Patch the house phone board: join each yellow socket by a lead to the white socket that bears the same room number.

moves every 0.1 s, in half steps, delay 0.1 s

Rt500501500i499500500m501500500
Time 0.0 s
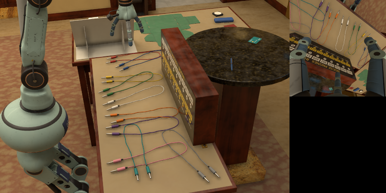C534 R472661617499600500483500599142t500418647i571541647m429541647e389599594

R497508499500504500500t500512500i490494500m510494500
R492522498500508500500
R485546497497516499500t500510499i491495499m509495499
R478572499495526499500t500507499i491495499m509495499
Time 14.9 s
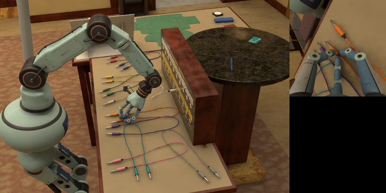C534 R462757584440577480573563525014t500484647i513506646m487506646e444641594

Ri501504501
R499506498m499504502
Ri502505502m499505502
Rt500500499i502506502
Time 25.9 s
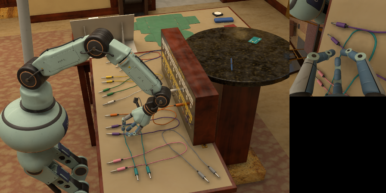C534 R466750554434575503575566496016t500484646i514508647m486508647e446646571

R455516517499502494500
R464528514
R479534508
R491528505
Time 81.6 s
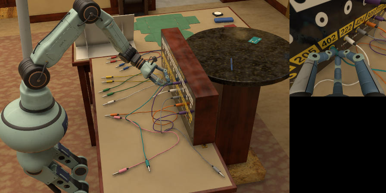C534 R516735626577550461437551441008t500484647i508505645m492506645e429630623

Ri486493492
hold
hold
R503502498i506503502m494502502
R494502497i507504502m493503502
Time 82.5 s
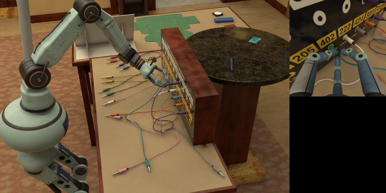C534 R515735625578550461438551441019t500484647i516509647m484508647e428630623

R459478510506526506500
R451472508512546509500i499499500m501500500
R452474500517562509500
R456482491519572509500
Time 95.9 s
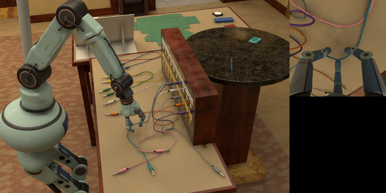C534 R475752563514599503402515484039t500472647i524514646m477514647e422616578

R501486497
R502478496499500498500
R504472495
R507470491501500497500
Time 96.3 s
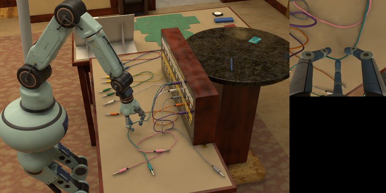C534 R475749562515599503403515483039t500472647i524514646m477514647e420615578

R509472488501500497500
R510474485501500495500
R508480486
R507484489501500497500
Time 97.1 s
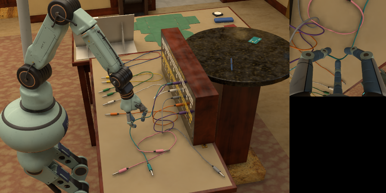C534 R478740558519598504403520484039t500472647i524514646m477514647e415611577

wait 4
Rt500488500i510505500m489506500
R501500497498500501500t500477500i520511500m479511500
R500500496498500504500
R500500496499500505500
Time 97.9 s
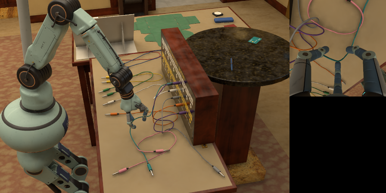C534 R478740558519598503403519484060t500461647i532519647m468519647e415611577

R500500496500500504500
R501500495499500505500
R500500496499500505500
R500500496499500505500
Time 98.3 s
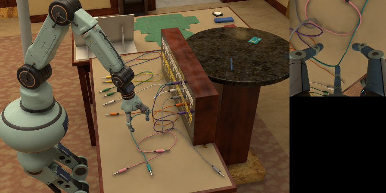C534 R478740557515599503403516484085t500450647i543525646m456525647e416612577

R500500493499500505500
R499500494500500507500
R500500496500500507500
R500500496499500505500
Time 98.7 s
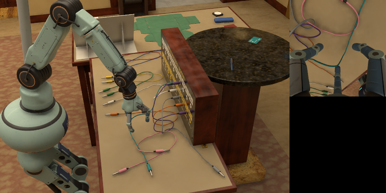C534 R478740556511599502402511483085t500450647i544525646m456525647e417613577

R500500496499500505500
R500500496499500505500
R500500496
R501500497499500503500
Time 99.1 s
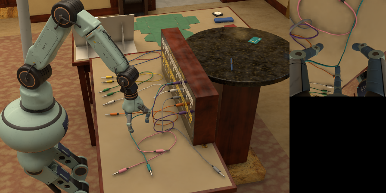C534 R478740555506600501402507483085t500450647i544525646m456525647e419614576

hold
hold
hold
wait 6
R498498501504500502500
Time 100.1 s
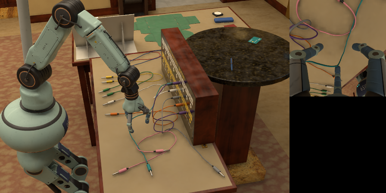C534 R478740554505600501402505483085t500450647i544525646m456525647e419614576

R498496501510500506500
R497494502518500508500
R494492506526500508500
R493490509531498510500
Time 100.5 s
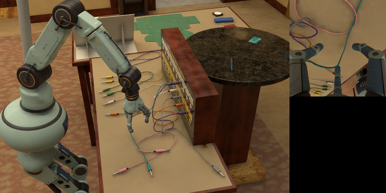C534 R477740555502600508401503484085t500450647i544525646m456525647e420615575

R493488509534498510500
R493488509537498511500
R493488509538498513500
R493490509535498512500
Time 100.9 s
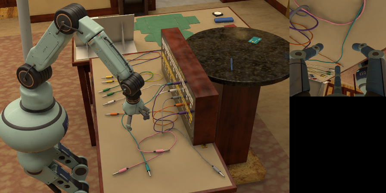C534 R476737558494595532401500483085t500450647i544525646m456525647e422619568

R492490507531498510500
R494492506526498508500
R498494504517498506500
R498498504509500504500
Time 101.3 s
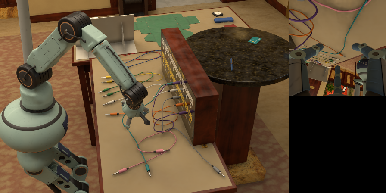C534 R474734560487584552402497481085t500450647i544525646m456525647e426624562

R499500503505500501500
hold
hold
hold
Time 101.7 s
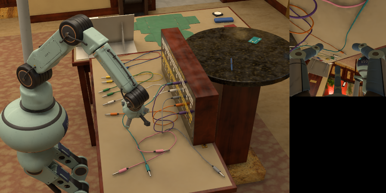C534 R474734561485581557402496480085t500450647i544525646m456525647e427626561

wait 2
R501500490494506494500t500512500i489494500m510495500
R504500479489510485500
R509500464482518473500t500512500i490494500m510494500
R515500450475524461500t500512500i490494500m511494500
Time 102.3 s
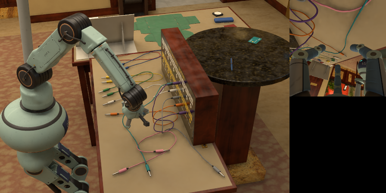C534 R474734558491584554401500484069t500458647i537521647m463522647e425624561

R520502440469526451500t500512500i490494500m511494500
R522506434466524446500t500513500i490494500m511494500
R520512435467520447500t500513500i490494500m512493500
R519518441470516453500t500511500i490494500m512493499
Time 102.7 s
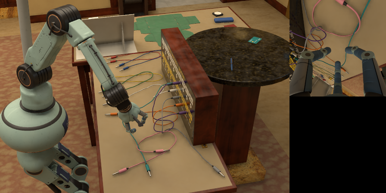C534 R480735546530589534405532498041t500473647i525514647m475515647e416615563

R523530447471514454500t500506500i494497500m506496499
R528548453472510461500t500503500i495497500m505497500
R529556462477508469500t500503499i497498499m503498499
R525554476486504480500t500509496i490494495m511494495
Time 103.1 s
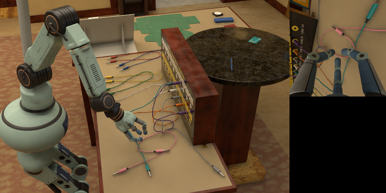C534 R485741533560580511420560498020t500483647i517509647m485509647e416617559

R520542491492502491500t500500499i498499500m501500500
R513526499t500497501m498501501
R507510500
R503504501
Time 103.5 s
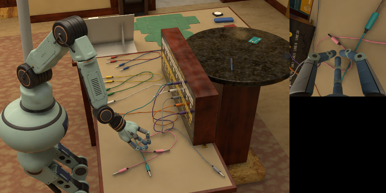C534 R490750530566575505426567495012t500486645i512507646m489507646e423624555

hold
hold
hold
hold
R518502492
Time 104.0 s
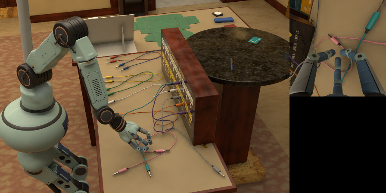C534 R490751530567574504426567495015t500484646i513507646m487508646e423625554

R536506486
R540522486502498499500
R534536487
R518532492
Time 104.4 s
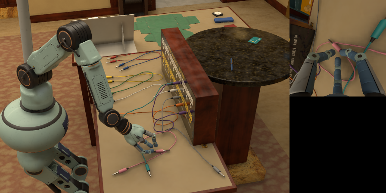C534 R497754527567574506426567495015t500484646i513507646m487508646e426629553

R506518499
R500508500
Ri501503501m499502501
hold
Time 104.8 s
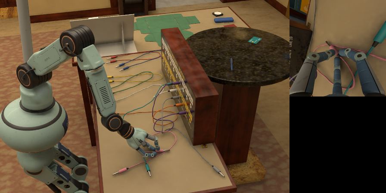C534 R498757527567574506426567495013t500484646i513505646m487505645e429633551

Ri501505502m499504502
Ri490496497m511496497
Ri481492490m520492490
Rm517492490
Rt500501500i485496493m514496493
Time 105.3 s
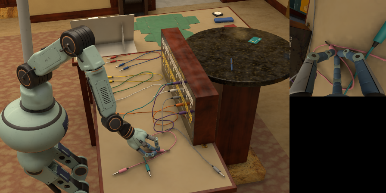C534 R498758527567574506426567495007t500483647i509502644m492502644e429633551

Ri487499494m513499494
hold
hold
hold
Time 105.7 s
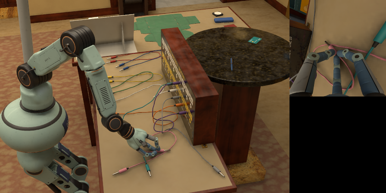C534 R498758527567574506426567495007t500483647i508502645m491502645e429633551

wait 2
R486496499499500505500
R466492497499500510500
R437484495498500517500
R421470495499500522500
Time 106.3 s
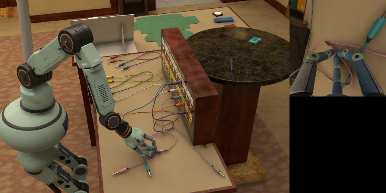C534 R493757526563577505423563494007t500483647i508502645m491502645e427631551

R440434496500500516500
R474398499504500507500
R509390507521498500500
R531400514541496495500
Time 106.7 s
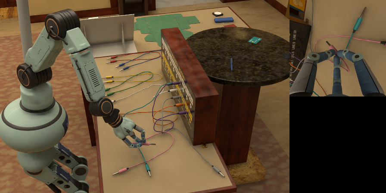C534 R483740526557582507418557496006t500484647i508502645m491502645e416618557

R545432518560496492500
R558462524570496489500
R575488533570498489500
R590508543560500492500
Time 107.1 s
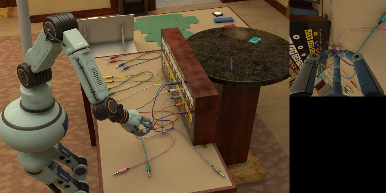C534 R494727532561567542421559520006t500484647i508502645m491502645e415619553

R594526547541502495500
R590536547523502496500
R573536541512502497500
R551528528505502497500
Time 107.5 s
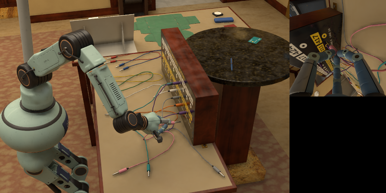C534 R513732542562553557423553535006t500484647i508501645m491502645e428635547

R532518516
R517508509
hold
hold
